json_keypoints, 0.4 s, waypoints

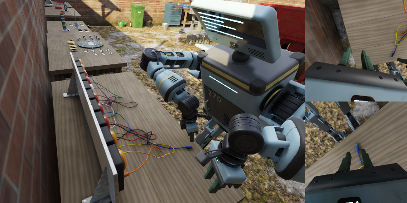R 291 28 90, -26 10 -96, 40 92 -2, 32. L 466 291 227, 8 -3 -100, -42 -91 0, 32. Base. Camera 779 421 686, -43 -70 -57, -88 47 9
{"right": {"points": [322.7, 16.7, 205.5, 280.5, 4.6, 90.8, 301.3, 52.0, 89.9]}, "left": {"points": [456.8, 294.8, 346.6, 455.5, 267.4, 226.9, 477.5, 314.3, 227.1]}, "base": [0.0, 0.0, 0.000]}

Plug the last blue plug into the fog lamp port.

{"right": {"points": [353.0, 7.9, 114.0, 281.5, 7.1, 14.2, 300.4, 55.3, 13.7]}, "left": {"points": [456.9, 294.8, 346.2, 455.5, 267.4, 226.5, 477.5, 314.3, 226.7]}, "base": [0.2, 0.0, 0.001]}
